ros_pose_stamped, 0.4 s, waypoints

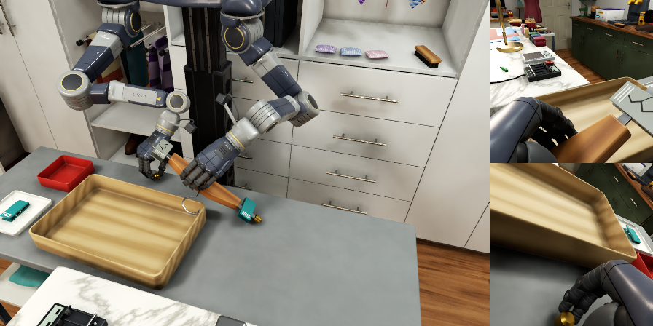R 391 25 21, 9 1 -100, 86 -51 7, 10, tips 14 33 124, 23 60 125, 6 56 125, -10 43 56, -22 42 51. L 484 200 143, 2 -64 -77, -98 15 -14, 40, tips 16 -19 124, 21 -73 125, 4 -74 125, -12 -73 121, -27 -70 109. Base. Camera 1142 561 743, -75 -24 -61, -31 95 0
right_pose: {position: {x: 0.3911, y: 0.0250, z: 0.0208}, orientation: {x: 0.866, y: 0.497, z: 0.043, w: 0.017}}
right_gripper: {position: 0.0100}
right_thumb: {thumb_x: 0.0140, thumb_y: 0.0327, thumb_z: 0.1239}
right_index: {index_x: 0.0234, index_y: 0.0597, index_z: 0.1254}
right_middle: {middle_x: 0.0057, middle_y: 0.0558, middle_z: 0.1249}
right_ring: {ring_x: -0.0105, ring_y: 0.0425, ring_z: 0.0560}
right_little: {little_x: -0.0219, little_y: 0.0417, little_z: 0.0512}
left_pose: {position: {x: 0.4839, y: 0.2004, z: 0.1430}, orientation: {x: 0.597, y: -0.728, z: 0.267, w: 0.206}}
left_gripper: {position: 0.0398}
left_thumb: {thumb_x: 0.0156, thumb_y: -0.0190, thumb_z: 0.1243}
left_index: {index_x: 0.0212, index_y: -0.0733, index_z: 0.1254}
left_middle: {middle_x: 0.0040, middle_y: -0.0743, middle_z: 0.1247}
left_ring: {ring_x: -0.0124, ring_y: -0.0733, ring_z: 0.1215}
left_little: {little_x: -0.0274, little_y: -0.0696, little_z: 0.1091}
base: {forward: 0.0000, left: 0.0000, turn_left: 0.000}

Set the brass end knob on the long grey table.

right_pose: {position: {x: 0.3907, y: 0.0246, z: 0.0159}, orientation: {x: 0.866, y: 0.497, z: 0.057, w: 0.020}}
right_gripper: {position: 0.0000}
right_thumb: {thumb_x: 0.0157, thumb_y: 0.0422, thumb_z: 0.1218}
right_index: {index_x: 0.0231, index_y: 0.0531, index_z: 0.1235}
right_middle: {middle_x: 0.0063, middle_y: 0.0513, middle_z: 0.1231}
right_ring: {ring_x: -0.0107, ring_y: 0.0428, ring_z: 0.0557}
right_little: {little_x: -0.0212, little_y: 0.0409, little_z: 0.0515}
left_pose: {position: {x: 0.4839, y: 0.2006, z: 0.1433}, orientation: {x: 0.597, y: -0.728, z: 0.267, w: 0.206}}
left_gripper: {position: 0.0254}
left_thumb: {thumb_x: 0.0166, thumb_y: -0.0580, thumb_z: 0.1103}
left_index: {index_x: 0.0201, index_y: -0.0526, index_z: 0.1203}
left_middle: {middle_x: 0.0048, middle_y: -0.0604, middle_z: 0.1199}
left_ring: {ring_x: -0.0119, ring_y: -0.0676, ring_z: 0.1201}
left_little: {little_x: -0.0275, little_y: -0.0688, little_z: 0.1090}
base: {forward: -0.0001, left: 0.0001, turn_left: 0.000}
